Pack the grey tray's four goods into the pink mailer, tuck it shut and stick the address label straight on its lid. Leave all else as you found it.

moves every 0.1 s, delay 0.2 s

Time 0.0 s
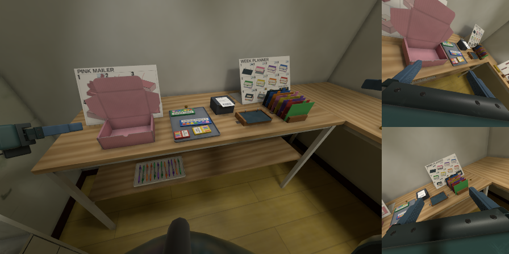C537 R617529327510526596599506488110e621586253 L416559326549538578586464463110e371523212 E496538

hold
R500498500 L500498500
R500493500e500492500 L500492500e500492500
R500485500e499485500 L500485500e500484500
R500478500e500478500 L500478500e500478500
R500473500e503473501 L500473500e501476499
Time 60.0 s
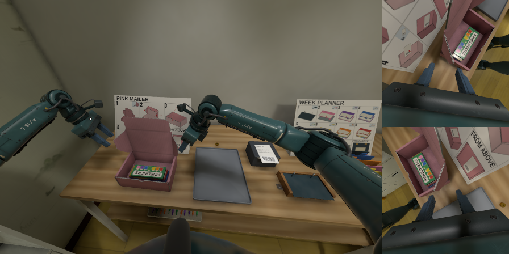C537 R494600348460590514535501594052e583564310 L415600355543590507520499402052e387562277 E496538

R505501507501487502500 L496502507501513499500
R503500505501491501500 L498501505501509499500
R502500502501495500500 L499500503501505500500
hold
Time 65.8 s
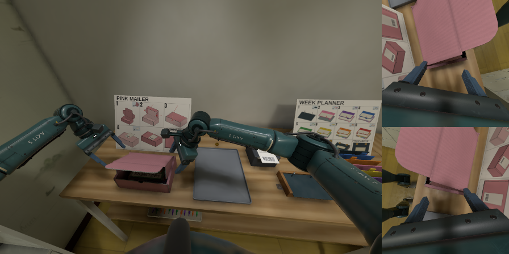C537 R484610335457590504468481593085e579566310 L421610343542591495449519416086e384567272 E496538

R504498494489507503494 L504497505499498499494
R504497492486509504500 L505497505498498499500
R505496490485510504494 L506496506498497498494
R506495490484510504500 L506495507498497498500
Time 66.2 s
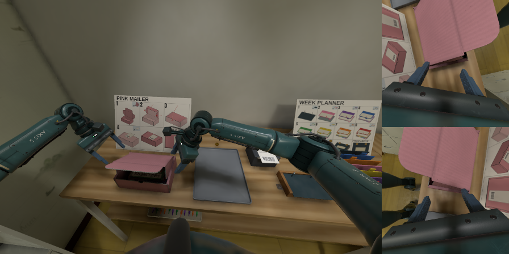C537 R485610334455589497474490596074e580567309 L422609344543590494450519415074e385567273 E496538

R505496490484510504494 L506495507498497498494
R505496491484510505500 L506496506498497498500
R505496491484510505496 L505496506498497498494
R504495491483510505500 L505495507498497498500
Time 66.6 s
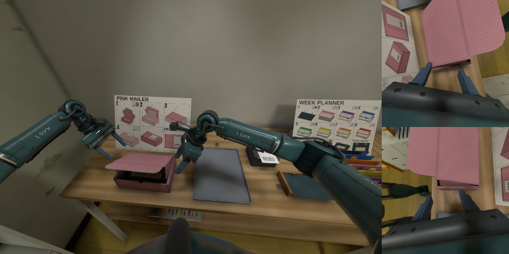C537 R487608330449585485489511599062e583570307 L425608346546589493454517413061e387567276 E496538

R504495491483510504495 L506495507498497498494
R505495491484511504500 L506496507498497498500
R505495490484511504497 L506496506498497498494
R505495491484510504500 L506496506498497498500
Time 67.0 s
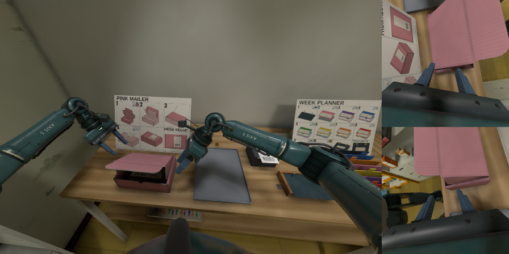C537 R489606326441576474502534594053e587573304 L427606349549587493459516410049e390566279 E496538

R504495492484510505500 L505495507498497498494
R502495493484510505500 L505495507498497498500
R501496493483510505500 L506495507498497498494
R499497495483511504500 L506496506498497498500
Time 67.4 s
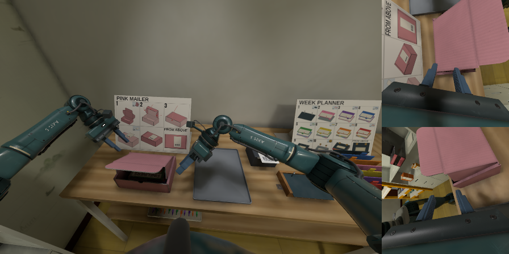C537 R491604322432565467513555583050e592576301 L429604352552585492463514408037e392566282 E496538

R497498496484511504497 L506496506498497498494
R496498496484510504500 L507497505498497499500
R496498497484510505500 L507499503498497499494
R496498497484511505500 L508501501498497498500
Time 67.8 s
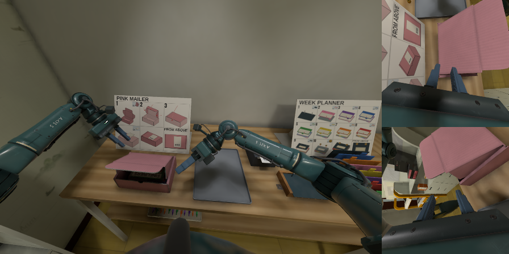C537 R491602320423553464521574564047e595580297 L432602354554584492467512406025e395565284 E496538

R496499497484511505500 L509502500498497498494
R495498498484510504500 L509502500498497498500
R495499498484510504497 L509503500498497498496
R496499498484511505500 L509503499498497498500
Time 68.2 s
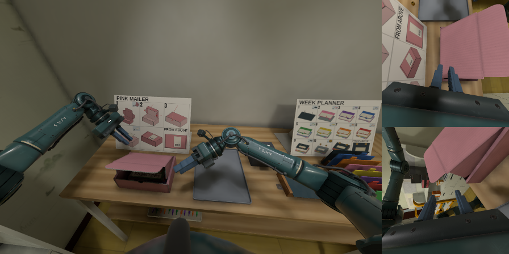C537 R489602319415539466523588542047e596584293 L435602355557582492472510405013e396566285 E496538

R496499498484511505500 L509503499498497498497
R496498498484511504500 L509503499498497498500
R496498499484510504500 L509503499497497498500
R497499499484510505500 L510503499497497498500
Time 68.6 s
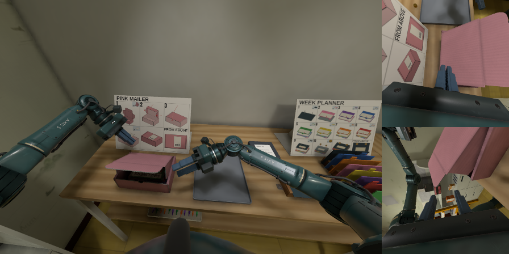C537 R487601318408526472522596517044e598588288 L439603355559580492476508403000e396567285 E496538

R497499499484511505500 L510502499498497498500
R496499498484511504497 L510503499498497498500
R496499499484510504500 L509503499498497498500
R497499499484510505500 L509503499498497498500
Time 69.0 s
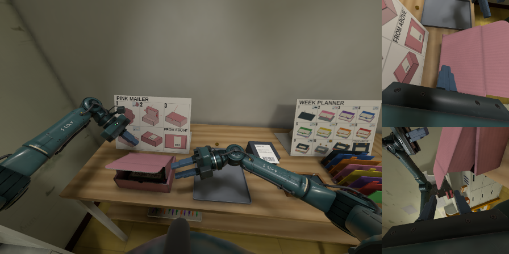C538 R486601317403515481517598491044e600591283 L443605355562578492480505402000e397569285 E496538

R498499499484511505500 L509502499498497498500
R497499499484511504500 L509502499498497498500
R497500499484510504500 L509503500498497498500
R497500500485509504500 L508503500498497498500
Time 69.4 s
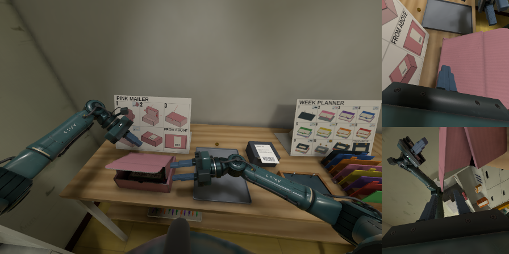C538 R484600317400506494508594466041e601594278 L447606354564576492485503401000e398571285 E496538

R498500499488508504500 L507502499
R499500500492506503500 L505501499499499499500
R499500500494504502500 L503501500
L501501501500499500500
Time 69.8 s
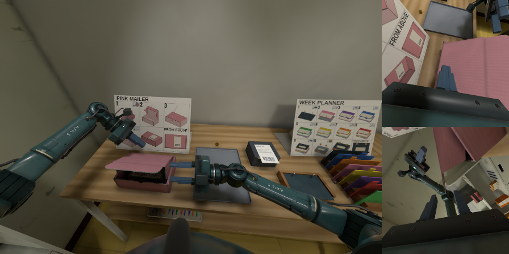C537 R483600317400501507497585447041e602595274 L450607354566574493489501401000e399572284 E496538

hold
hold
hold
R498500500 L501501499
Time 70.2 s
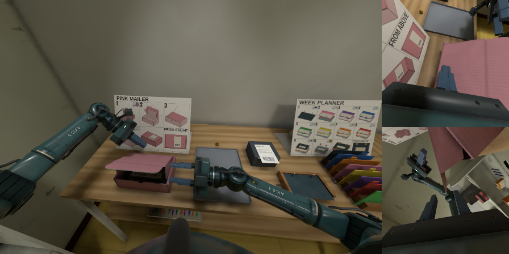C537 R483600317401500510494582443041e602596273 L451607354567574493490500401000e399573284 E496538

R495500500 L502503498
R490500501501500500500 L503505496
R486501502 L503508494499500500500
R482501502501500499500 L505510493
R479501502501500499500 L506511492
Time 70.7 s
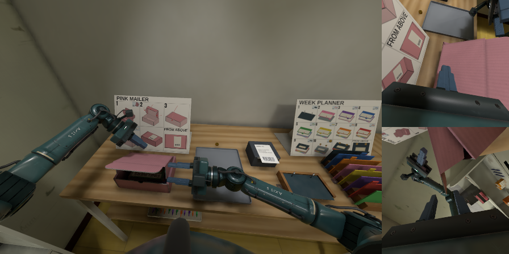C537 R481600317401500510494582443041e601596274 L452608353567574494490501401000e398573284 E496538

R481501503502500500500 L506510493
R484501502 L505509493500499500500
R489502501 L504506495
R493501501 L503504497
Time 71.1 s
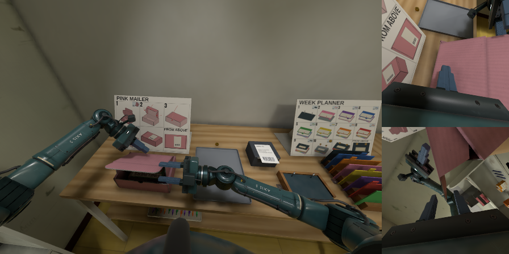C537 R473600318400500510495583445041e595597279 L454612350567574493490500401000e398576282 E496538

R496500501 L501502499
hold
hold
R500500499500500499460
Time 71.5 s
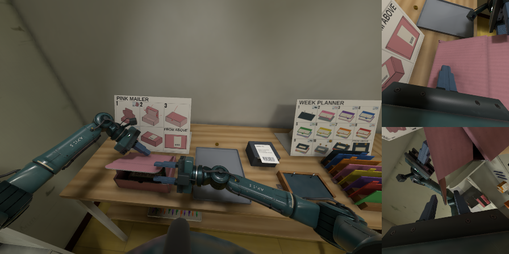C537 R469601318400500510494583445041e592598280 L455614349567574494491500400000e397577280 E496538

hold
hold
hold
hold
